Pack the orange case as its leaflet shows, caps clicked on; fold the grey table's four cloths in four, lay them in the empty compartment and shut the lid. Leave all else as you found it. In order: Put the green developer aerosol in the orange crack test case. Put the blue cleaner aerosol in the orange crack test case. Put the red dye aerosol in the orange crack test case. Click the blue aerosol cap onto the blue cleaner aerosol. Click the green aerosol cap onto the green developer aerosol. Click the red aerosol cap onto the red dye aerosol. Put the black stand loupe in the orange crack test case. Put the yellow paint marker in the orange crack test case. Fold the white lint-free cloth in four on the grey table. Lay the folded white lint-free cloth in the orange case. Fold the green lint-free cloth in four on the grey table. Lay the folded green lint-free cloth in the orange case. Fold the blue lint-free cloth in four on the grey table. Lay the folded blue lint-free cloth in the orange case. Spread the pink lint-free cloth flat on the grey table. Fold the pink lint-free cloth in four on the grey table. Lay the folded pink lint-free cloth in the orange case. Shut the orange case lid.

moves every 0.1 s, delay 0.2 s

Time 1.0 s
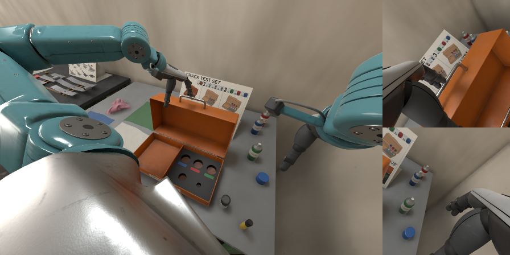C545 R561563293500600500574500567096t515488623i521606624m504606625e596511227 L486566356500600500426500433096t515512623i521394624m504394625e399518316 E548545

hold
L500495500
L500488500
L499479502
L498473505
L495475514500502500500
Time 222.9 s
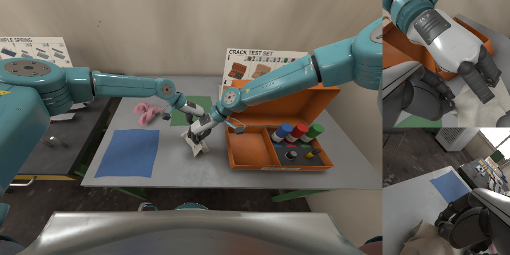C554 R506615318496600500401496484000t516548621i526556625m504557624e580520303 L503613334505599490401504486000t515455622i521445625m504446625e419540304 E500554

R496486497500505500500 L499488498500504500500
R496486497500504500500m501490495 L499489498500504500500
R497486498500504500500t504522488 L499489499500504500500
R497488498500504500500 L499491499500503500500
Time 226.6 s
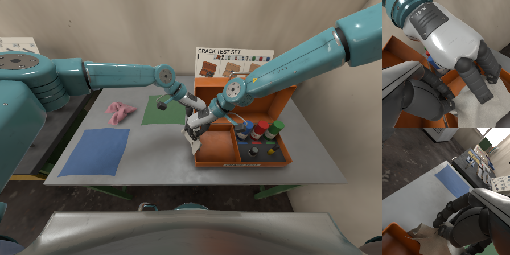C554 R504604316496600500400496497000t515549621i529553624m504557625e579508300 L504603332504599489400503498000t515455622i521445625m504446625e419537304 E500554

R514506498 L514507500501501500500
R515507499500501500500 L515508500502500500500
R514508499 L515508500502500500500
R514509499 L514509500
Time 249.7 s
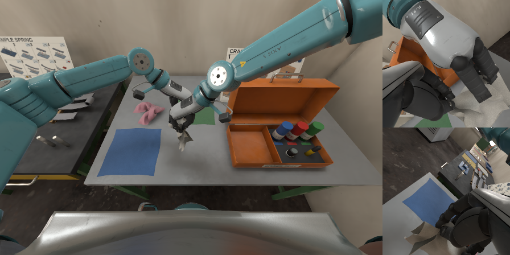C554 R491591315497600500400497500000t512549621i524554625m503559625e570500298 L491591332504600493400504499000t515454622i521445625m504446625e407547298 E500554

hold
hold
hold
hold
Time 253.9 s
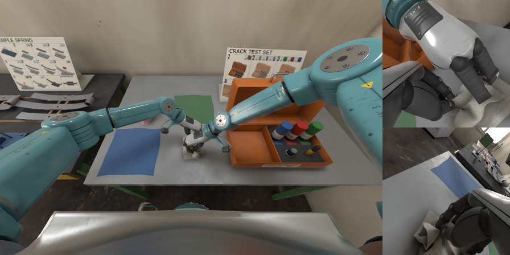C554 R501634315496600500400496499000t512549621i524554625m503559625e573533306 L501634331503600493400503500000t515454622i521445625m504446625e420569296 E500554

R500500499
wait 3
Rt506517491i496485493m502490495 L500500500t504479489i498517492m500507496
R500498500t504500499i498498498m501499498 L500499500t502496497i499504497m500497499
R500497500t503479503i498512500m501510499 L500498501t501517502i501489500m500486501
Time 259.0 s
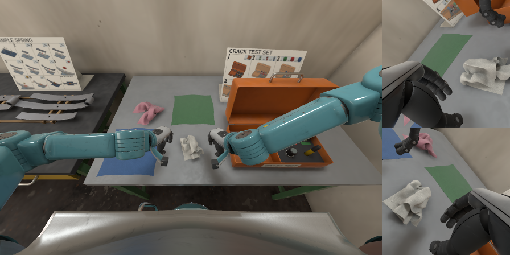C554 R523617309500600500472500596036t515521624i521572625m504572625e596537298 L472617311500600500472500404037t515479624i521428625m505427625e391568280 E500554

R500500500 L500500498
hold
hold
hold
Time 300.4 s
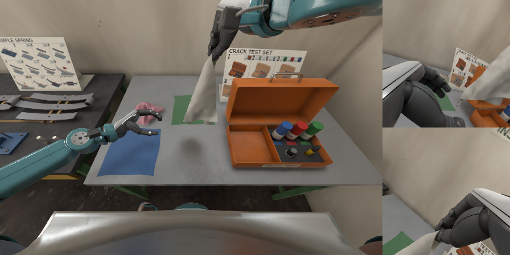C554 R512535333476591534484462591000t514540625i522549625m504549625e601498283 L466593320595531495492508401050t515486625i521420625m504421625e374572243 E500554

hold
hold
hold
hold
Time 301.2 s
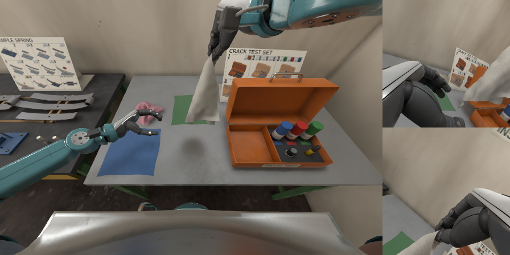C554 R512535333476591534484462591000t514540625i522549625m504549625e601498283 L466593320595531495492508401050t515486625i521420625m504421625e374572243 E500554

hold
hold
hold
hold
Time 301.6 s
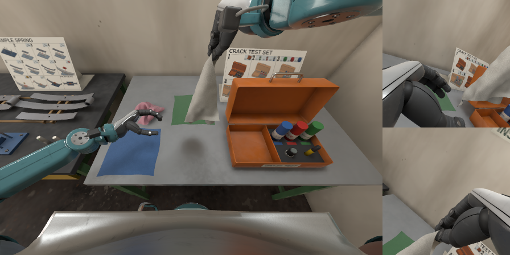C554 R512535333476591534484462591000t514540625i522549625m504549625e601498283 L466593320595531495492508401050t515486625i521420625m504421625e374572243 E500554

hold
hold
hold
hold
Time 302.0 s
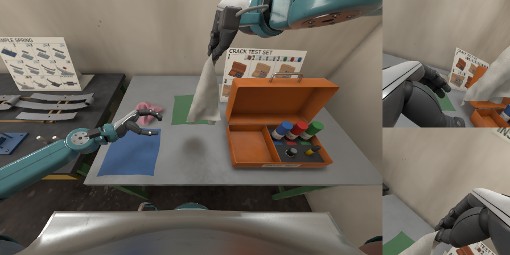C554 R512535333476591534484462591000t514540625i522549625m504549625e601498283 L466593320595531495492508401050t515486625i521420625m504421625e374572243 E500554

hold
hold
hold
hold
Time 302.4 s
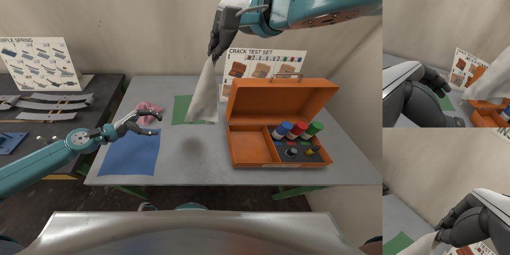C554 R512535333476591534484462591000t514540625i522549625m504549625e601498283 L466593320595531495492508401050t515486625i521420625m504421625e374572243 E500554

hold
hold
hold
hold
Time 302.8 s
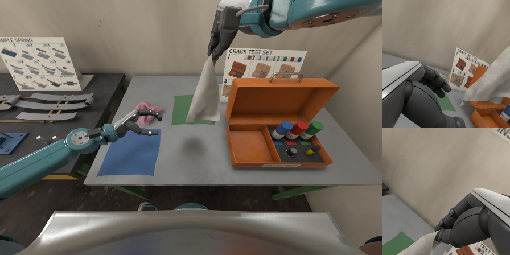C554 R512535333476591534484462591000t514540625i522549625m504549625e601498283 L466593320595531495492508401050t515486625i521420625m504421625e374572243 E500554

hold
hold
hold
hold
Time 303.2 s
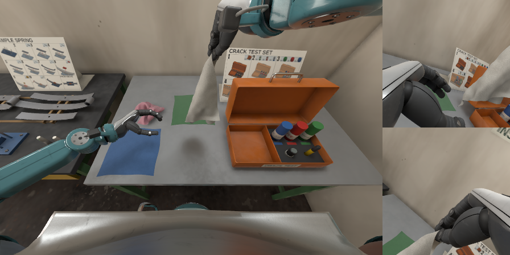C554 R512535333476591534484462591000t514540625i522549625m504549625e601498283 L466593320595531495492508401050t515486625i521420625m504421625e374572243 E500554

hold
hold
hold
hold
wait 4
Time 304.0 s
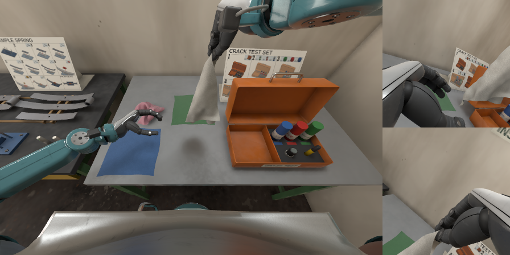C554 R512535333476591534484462591000t514540625i522549625m504549625e601498283 L466593320595531495492508401050t515486625i521420625m504421625e374572243 E500554

hold
hold
hold
hold
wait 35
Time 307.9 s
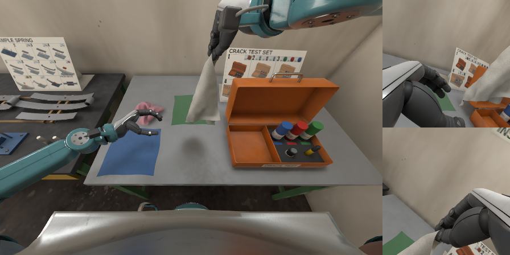C554 R512535333476591534484462591000t514540625i522549625m504549625e601498283 L466593320595531495492508401050t515486625i521420625m504421625e374572243 E500554

hold
hold
hold
hold
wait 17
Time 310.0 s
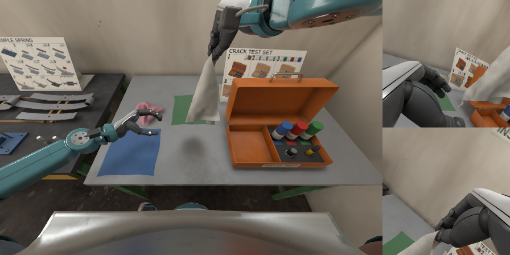C554 R512535333476591534484462591000t514540625i522549625m504549625e601498283 L466593320595531495492508401050t515486625i521420625m504421625e374572243 E500554

hold
hold
hold
hold
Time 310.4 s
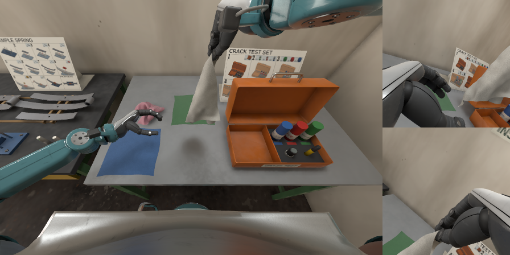C554 R512535333476591534484462591000t514540625i522549625m504549625e601498283 L466593320595531495492508401050t515486625i521420625m504421625e374572243 E500554

hold
hold
hold
hold
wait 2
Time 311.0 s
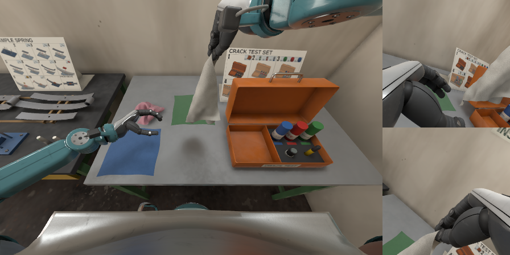C554 R512535333476591534484462591000t514540625i522549625m504549625e601498283 L466593320595531495492508401050t515486625i521420625m504421625e374572243 E500554

hold
hold
hold
hold
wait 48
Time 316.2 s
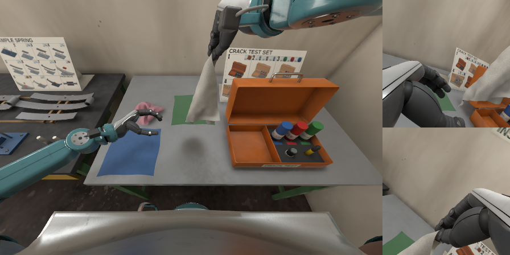C554 R512535333476591534484462591000t514540625i522549625m504549625e601498283 L466593320595531495492508401050t515486625i521420625m504421625e374572243 E500554

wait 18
R500500499500498500500 L500500501500501500500e499498503
R499500498500495500500 L499499503e500498504
R499500498500491500500 L499498505499502500500
R499500497501488500500 L499498505
R499500496501487500500 L498498507499503499500
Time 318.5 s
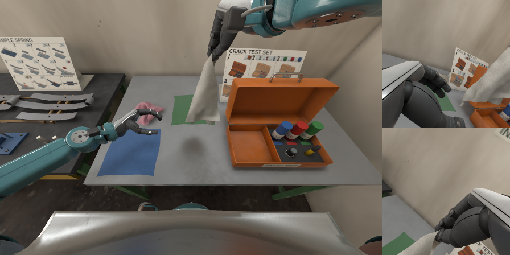C554 R512535332475591532479462590000t514540625i522549625m504549625e602499283 L466593321595531493491508401050t515486625i521420625m504421625e374572244 E500554

R498500496500486499500 L498498507499503499500
R498500496500486499500e510506494 L498498507498503499500
R498500496500485500500e510505493 L497498507498503500500
R498500496500485500500 L497497508499503500500
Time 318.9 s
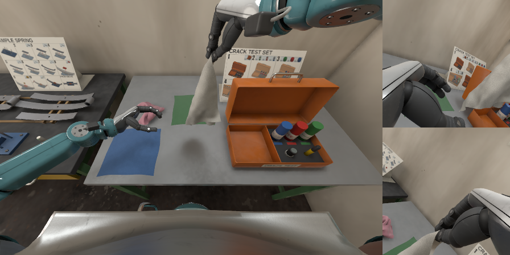C554 R511535330470591528462462584000t514540625i522549625m504549625e607503281 L466592324595530489486507401050t515486625i521420625m504421625e375573246 E500554

R499500496500486500500 L498497508499503500500
R498500496501486500500 L498498508499503499500
R498500496501485500500 L498499507499503499500
R498500496500485499500 L498498507499503500500
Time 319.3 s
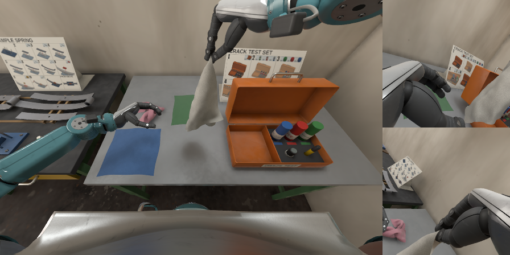C554 R510535328465591521445462574000t514540625i522549625m504549625e610505279 L464591327594529484482504402050t515486625i521420625m504421625e376574249 E500554

R498500497500486500500 L498498507499503500500
R498500497501486500500 L498498507499503500500
R498500496501485500500 L499498507498503499500
R498499496501485500500 L500498507498503499500
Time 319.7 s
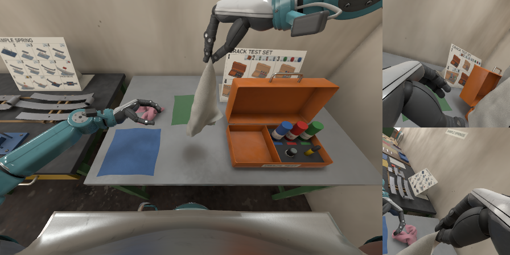C554 R509535327461591514430461560000t513540625i522548625m504549625e612508279 L464590330594528479477503403050t515486625i521420625m504421625e378575252 E500554

R498500496501485500500 L500498506499503500500
R498501496501485499500 L500497506499503500500
R498501496500485499500 L500498506499502500500
R497500497500486499500 L501498507499502500500
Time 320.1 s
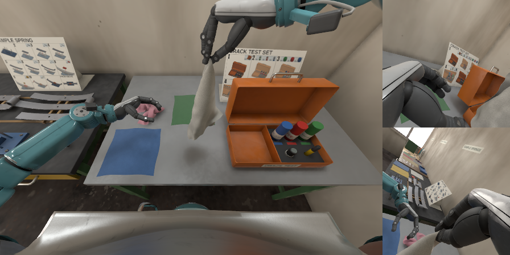C554 R508535324459591507419461543000t513540625i522548625m504550625e612514281 L463589332593527474473501404050t515486625i521420625m504421625e380576256 E500554

R497500497501486500500e493507509 L501498506499503500500
R497500496501485500500 L502498506499503499500
R498500496500485500500 L502498504500503500500
R498500496500486499500 L502498504500503500500
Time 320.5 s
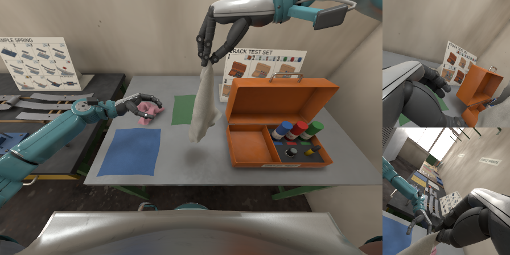C554 R507535323459591499411461525000t513540625i522548625m504550625e610518285 L464588335592526470469500405050t515486625i521420625m504421625e382576260 E500554

R498500497501486499500 L502498505500503500500
R497500496501485500500 L503498505500504500500
R497500496500485500500 L503498504500504500500
R497500496500486499500 L503498504500503500500
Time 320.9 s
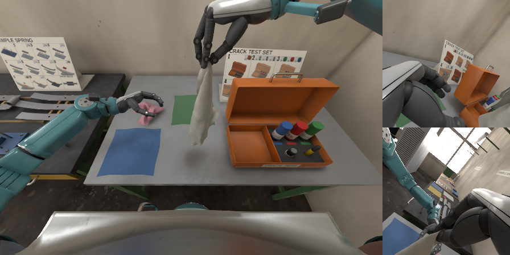C554 R506535321461592491408462505000t512540625i522548625m504550626e605522290 L465587336590526466465500406050t515486625i521420625m504421625e384577263 E500554

R497500496501486499500 L503498504500503500500
R497500496501486500500i498487494 L504497504500503500500
R497500496500485500500 L504498504500503500500
R497501497500485499500e482499510 L504498504500503500500
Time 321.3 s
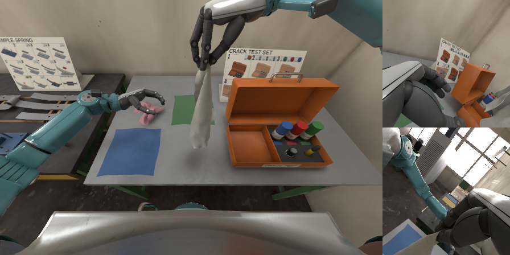C554 R505535319464592484409462485000t512540625i521547625m504550626e599524295 L466586338589526461460500408050t515486625i521420625m504421625e387577267 E500554

R497500496501486499500 L504498503500503500500
R497500496501486499500 L505498503500503500500
R497500496501486499500 L505498503500503500500
R497500496500486500500 L505498504500504500500
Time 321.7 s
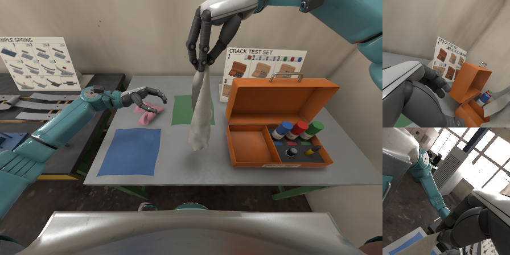C554 R504535317469592478414463466000t511540625i519548625m504551626e592524299 L468585339587525457456500410050t515486625i521420625m504421625e390577270 E500554

R497500496500485500500e478506509 L505498504500504500500
R497500496501485499500e476505509 L505498503500503500500
R496500496501486499500e476501508 L505499503500503500500
R496500495501486499500e478498506 L505499503500503500500
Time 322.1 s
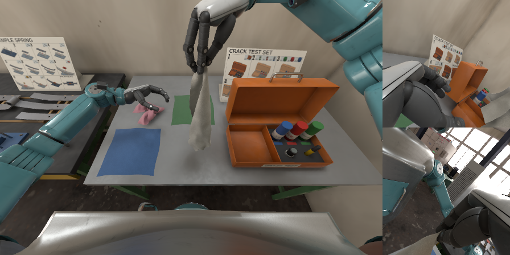C554 R503535315475593472423463448000t511540625i519548625m504551626e584526302 L470584341584525453451500413050t515486625i521420625m504421625e393577274 E500554

R497500495500486499500e480497504 L506498503500503500500
R497500496500485499500 L505498503500503501500
R496500496501485500500 L505497504500503500500
R496500496501486500500 L505498503500503500500
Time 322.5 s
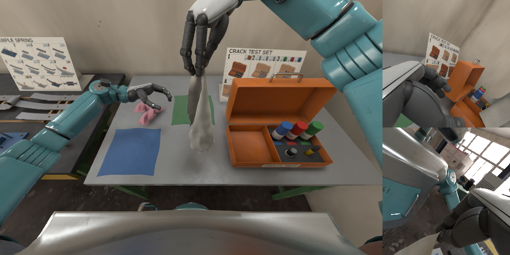C554 R502535313482593468435465433000t511540624i519547625m504551626e575526305 L472584342582525449447500415050t515486625i521420625m504421625e396576278 E500554

R497500496501488499500 L504498503501503500500
R498500496500490499500 L503499502
R499500497500493500500 L503499502500502500500
R499500499500496500500
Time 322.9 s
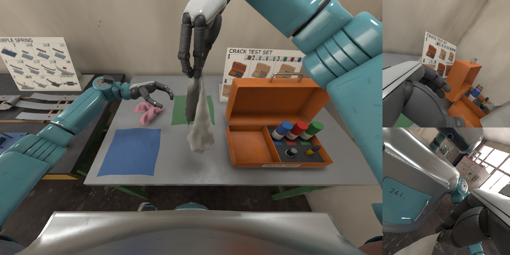C554 R501535311489594467449466421000t511540624i519547625m504551626e565525306 L474583343580526446444500417050t515486625i521420625m504421625e399575281 E500554

hold
R500500500
hold
hold
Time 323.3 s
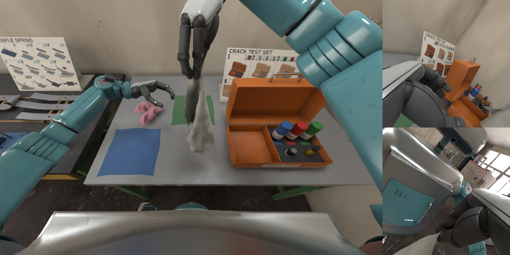C554 R501535311491594466453466419000t511540624i519547625m504551626e562525306 L474583343579526444442500418050t515486625i521420625m504421625e400575282 E500554

hold
hold
hold
hold
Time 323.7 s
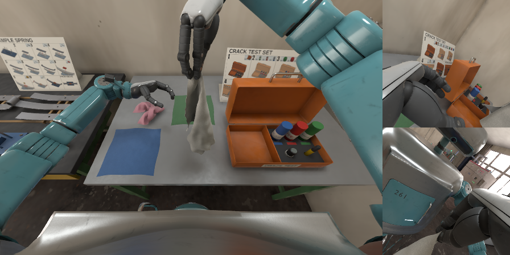C554 R501535311491594466453466419000t511540624i519547625m504551626e562525306 L474583343579526445443500418050t515486625i521420625m504421625e400575282 E500554

hold
hold
hold
hold
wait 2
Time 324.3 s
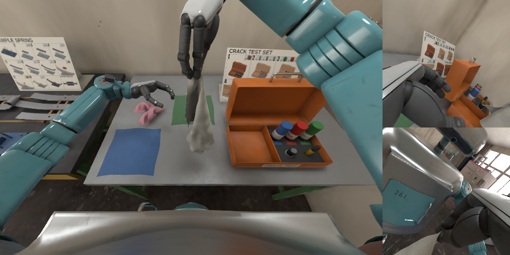C554 R501535311491594466453466419000t511540624i519547625m504551626e562525306 L474583343579526445443500418050t515486625i521420625m504421625e400575282 E500554

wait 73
L504500500500502500500
L508499501500504501500
L513498503501506501500
L516497503501508501500
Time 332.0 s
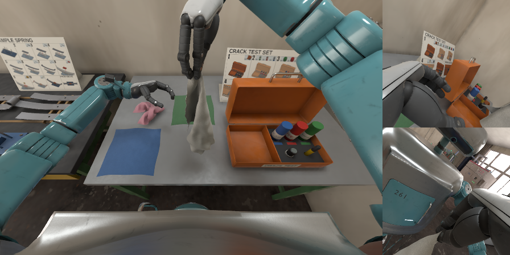C554 R501535311491594466453466419000t511541624i519547625m504551626e562525307 L475583343579526444442500419050t515486625i521420625m504421625e401575283 E500554

L520498502501510502500
L521498502502511502500
L521497501502511501500
L521498499501511501500
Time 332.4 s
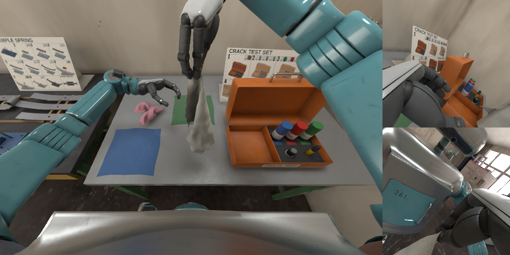C554 R501535311491594466453466419000t511541624i519547625m504551626e562525306 L481582344571528435433500426050t515486625i521420625m504421625e408573289 E500554

L520498497501510501500
L518498497501509501500
L514498497501507501500
L510499498500505500500
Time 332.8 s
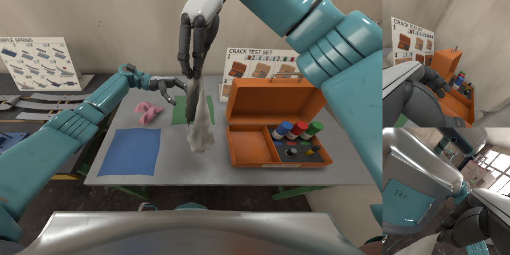C554 R501535311491594466453466419000t511541624i519547625m504551626e562525306 L489581343560530426422500437050t515486625i521420625m504421625e420568297 E500554

L505500499
L502500499500501500500
hold
hold
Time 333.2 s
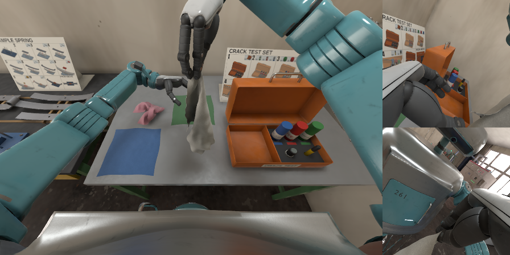C554 R501535311491594466453466419000t511541624i519547625m504551626e562525306 L493581342554530421417500444050t515486625i521420625m504421625e426565299 E500554

hold
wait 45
L500500499501500498500t500495500i500504500m500504500
L500500498502501496500t500494500i500505500m500505500
L500500497503502493500t500494500i500505500m500505500
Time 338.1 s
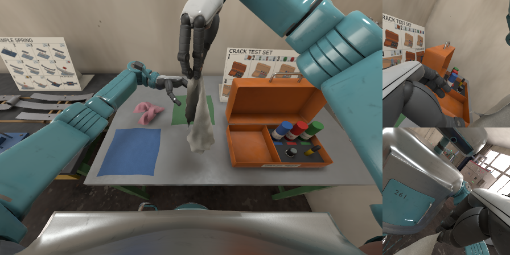C554 R501535311491594466453466419000t511541624i519547625m504551626e562525306 L493581342553531421417500444050t515485625i521420625m504421625e426565299 E500554

L500499495503503491500t500496500i500505500m500505500
L500499494503503490500i500502500m500501500
L500499494504504489500t501489498i500507499m500504499
L500499494505504489500t500498500i500501500m500501500
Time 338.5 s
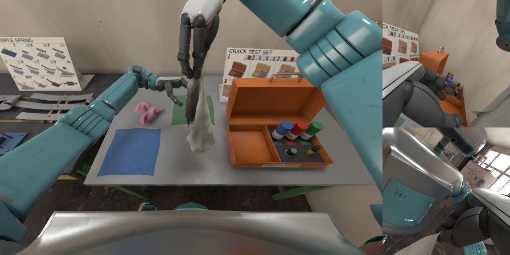C554 R501535311491594466453466419000t511541624i519547625m504551626e562525306 L493580340554528421416512447037t515479625i521427625m504427625e427567299 E500554

L500499494505504489500t500491498i500507499m500504499
L501499494504504489500t499504501i500498501m500500501
L501499494504503489500
L501499493504503489500
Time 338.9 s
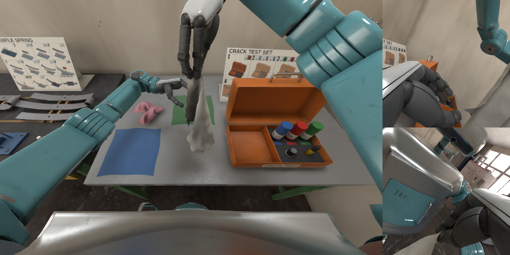C554 R501535311491594466453466419000t511541624i519547625m504551626e562525306 L493580338554525420417529453026t516472624i521432625m504430625e430569298 E500554

L500499493504504489500t500503500i500499500m500499500
L501500494504504490500
L502500494503503492500
L503501492502501495500
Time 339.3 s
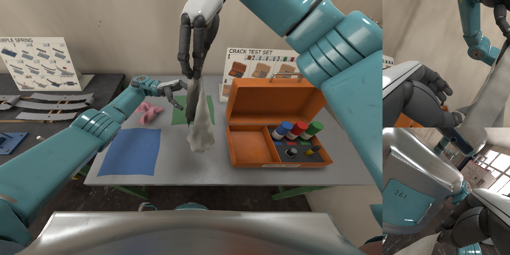C554 R501535311491594466453466419000t511541624i519547625m504551626e562525306 L494579335554521418420545459033t515477625i521429626m504429626e434570298 E500554

L504502491
L505502491e490511493
L506502491e491509494
L506502491e492509494
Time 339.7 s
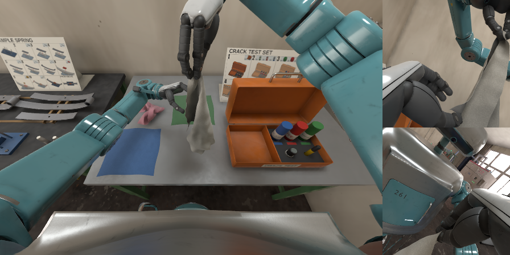C554 R501535311491594466453466419000t511541624i519547625m504551626e562525307 L495580332554520418423551462034t515478624i521429626m504429626e435573297 E500554

L506502491e494510494
L505501492
L504502492
L504501494
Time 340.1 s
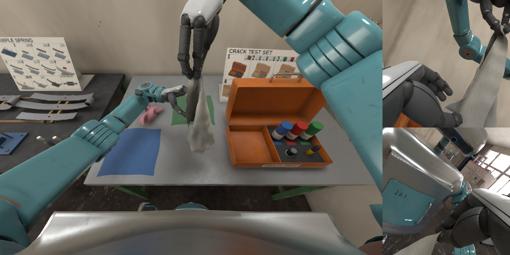C554 R501535311491594466453466419000t511541624i519547625m504551626e562525307 L498581328554520418423550462034t515478624i521429626m504429626e432577294 E500554

L503501495
hold
L500501500
hold
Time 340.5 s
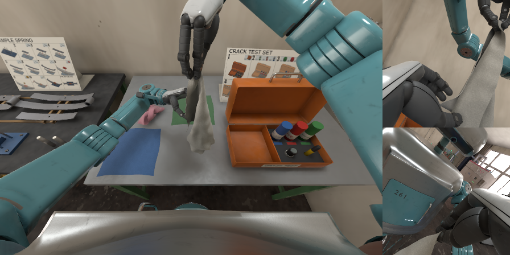C554 R501535311491594466453466419000t511541624i519547625m504551626e562525306 L499581325554520418423550462034t515478624i521429626m504429626e430579292 E500554

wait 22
Lt500496500i500505500m500504500
Lt500495500i500506500m500506500
Lt500495500i500506500
Lt500496500i500506500m500506500
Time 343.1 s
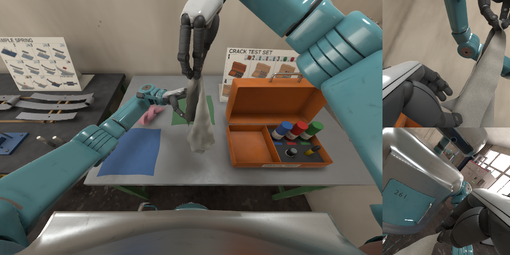C554 R501535311491594466453466419000t511541624i519547625m504551626e562525306 L499581326554520418423551462033t515477624i521430626m504429626e430580292 E500554

Lt500496500i500506500m500506500
Lt500496500i500506500m500506500
Lt500496500i500506500m500506500
Lt500496500i500506500m500506500
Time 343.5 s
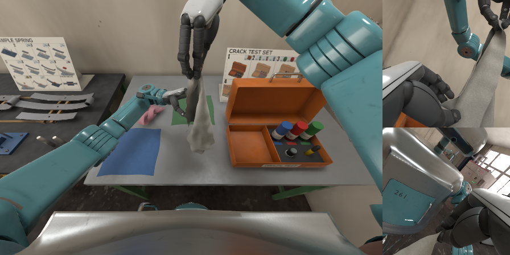C554 R501535311491594466453466419000t511541624i519547625m504551626e562525306 L499581326554520418423551462019t515471624i521438626m504437626e430580292 E500554

Lt500496500i500506500m500506500
Lt500495500i500507499m500506499
Lt500495500i500507499m500506499
Lt500495500i500506499m500506500
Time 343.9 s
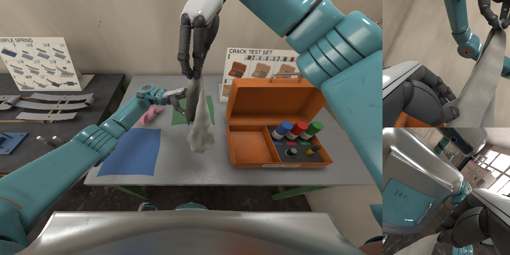C554 R501535311491594466453466419000t511541624i519547625m504551626e562525306 L499581326554520418423551462007t515467624i521445626m504444626e430580292 E500554

Lt500495500m500505500
Lt500494500
Lt500492500m500502500
Lt500494499i499504499
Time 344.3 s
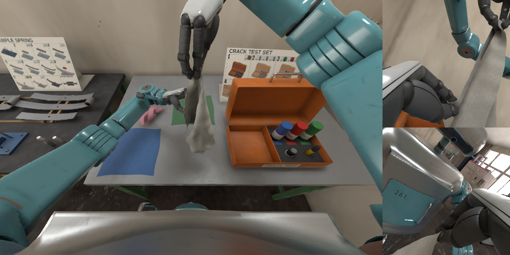C554 R501535311491594466453466419000t511541624i519547624m504551626e562525306 L499581326554520418423551462000t515463625i522450626m504452626e430580292 E500554

Lt501487495i498510496m501504498
Lt502479492i498515494m501507497
Lt503475490i498516493m501507496
hold
